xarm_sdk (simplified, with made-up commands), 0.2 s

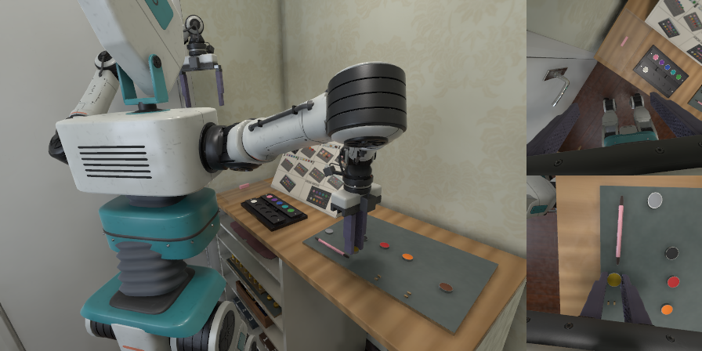R 133 -497 64, 0 -1 -100, 69 -72 0, 25. L 439 37 436, 0 0 -100, 0 -100 0, 128. Base. Camera -470 -430 480, 91 26 -33, 25 -97 -7
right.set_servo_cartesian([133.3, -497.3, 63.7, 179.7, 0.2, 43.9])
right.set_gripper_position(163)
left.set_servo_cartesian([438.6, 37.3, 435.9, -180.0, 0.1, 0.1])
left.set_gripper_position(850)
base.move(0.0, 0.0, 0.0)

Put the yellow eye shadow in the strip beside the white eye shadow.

right.set_servo_cartesian([175.5, -464.4, 76.6, 179.9, 0.2, 44.0])
right.set_gripper_position(109)
left.set_servo_cartesian([439.3, 37.0, 435.5, -180.0, 0.1, 0.1])
